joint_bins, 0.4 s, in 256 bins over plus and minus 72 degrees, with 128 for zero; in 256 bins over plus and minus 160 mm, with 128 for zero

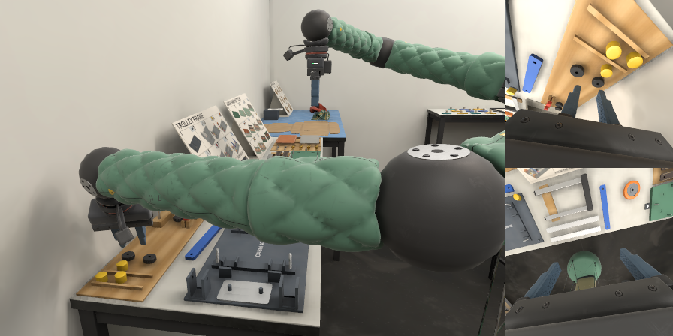R joints 108 53 -91 117 -74 97 -116, 665 -226 1106, 0 0 -100, 0 -100 0, 110. L joints 84 36 -88 62 109 -66 -50, 1035 255 865, 16 -46 -87, 94 34 -1, 31. Torso joints 585. Base. Camera 644 861 1218, 19 -94 -29, -98 -19 -3

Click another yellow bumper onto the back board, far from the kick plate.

128 128 128 128 128 128 128 255 125 126 132 118 133 125 113 71 129 128 128 128
